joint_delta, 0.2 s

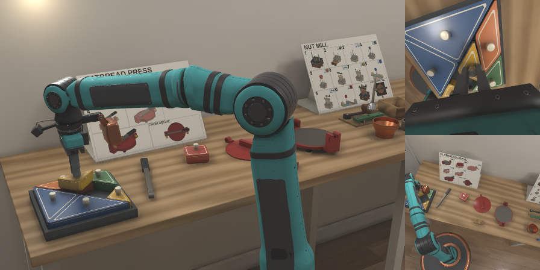R joints -84 3 96 -1 81 132, 126 621 960, 1 -1 -100, 74 68 0, 17. Base. Camera -957 -107 1593, 88 28 -39, 30 -95 -2

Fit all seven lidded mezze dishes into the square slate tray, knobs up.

R499501505497495503483
